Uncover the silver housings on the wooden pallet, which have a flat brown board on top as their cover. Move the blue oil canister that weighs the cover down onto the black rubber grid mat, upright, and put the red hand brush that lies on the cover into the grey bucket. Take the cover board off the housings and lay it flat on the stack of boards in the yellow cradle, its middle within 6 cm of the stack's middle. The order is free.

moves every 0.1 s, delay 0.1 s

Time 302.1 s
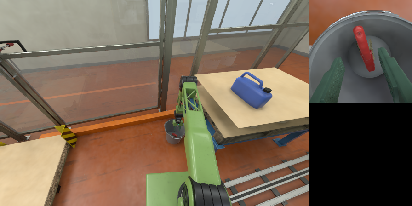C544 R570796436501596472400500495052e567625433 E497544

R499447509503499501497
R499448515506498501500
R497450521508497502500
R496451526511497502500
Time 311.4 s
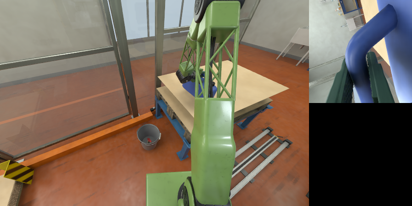C544 R607616457586521546479598494021e551502371 E497544

hold
hold
hold
hold
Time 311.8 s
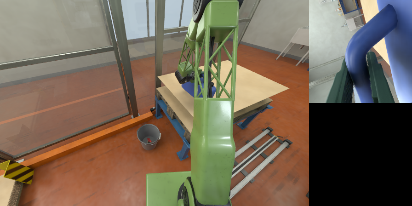C544 R606616456586521546479598494021e550502371 E497544

hold
hold
R498497499
hold
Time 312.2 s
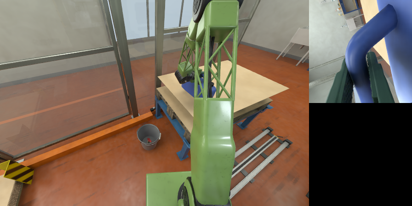C544 R606616456586521546479598494021e550502371 E497544

hold
hold
B500501500
B499503496
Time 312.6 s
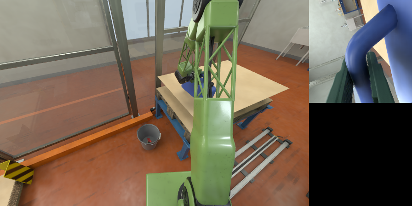C544 R605616456586521546479598494021e550501371 E497544

B497506490
B495510481
B493514473
R500498500 B491519466
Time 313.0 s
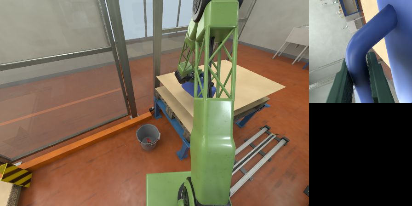C544 R606616456587521545480598493021e551501370 E497544

B488523459
B484527453
B482530446
B478534440
